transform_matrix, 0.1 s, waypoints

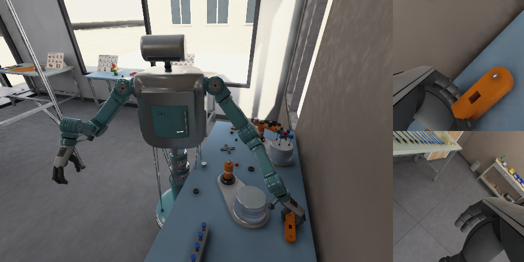R 450 -395 253, 0 0 -100, 98 -20 0, 59, tips 15 10 124, 21 84 125, 4 84 126. L 466 597 18, 0 0 -100, -31 -95 0, 34, tips 15 -21 124, 20 -70 125, 4 -70 125. Base. Camera 1025 221 852, -85 -7 -53, -7 100 -3
right matrix: 0.205 0.979 0.002 0.450 0.979 -0.205 -0.001 -0.395 -0.001 0.003 -1.000 0.253; gripper: 0.059; thumb: 0.015 0.010 0.124; index: 0.021 0.084 0.125; middle: 0.004 0.084 0.126
left matrix: 0.951 -0.308 -0.003 0.466 -0.308 -0.951 0.004 0.597 -0.004 -0.003 -1.000 0.018; gripper: 0.034; thumb: 0.015 -0.021 0.124; index: 0.020 -0.070 0.125; middle: 0.004 -0.070 0.125
base: 0.000 0.000 0.000

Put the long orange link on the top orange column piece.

right matrix: 0.205 0.979 0.003 0.450 0.979 -0.205 -0.001 -0.395 0.000 0.003 -1.000 0.253; thumb: 0.015 0.009 0.124; index: 0.021 0.083 0.125
left matrix: 0.838 -0.546 0.002 0.477 -0.546 -0.838 0.007 0.553 -0.002 -0.006 -1.000 0.088; gripper: 0.019; thumb: 0.018 -0.053 0.114; index: 0.020 -0.048 0.118; middle: 0.005 -0.057 0.121
